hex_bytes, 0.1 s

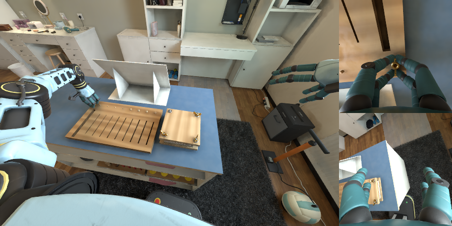R 416 238 319, -11 82 57, 87 35 -33, 112, tips 19 -66 131, 19 66 131, -19 66 131, -19 -66 131. L -479 509 506, 0 100 0, -95 0 30, 0, tips 19 6 130, 19 -7 131, -19 -6 131, -19 7 130. Base. Head 17 50. Camera 1330, 0 76 65, 100 0 0

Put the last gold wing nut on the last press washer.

8008008008008008000008008008008008008008008008008008008007FF801793800800800FFF800800800800800800800800800800800800800800800800800
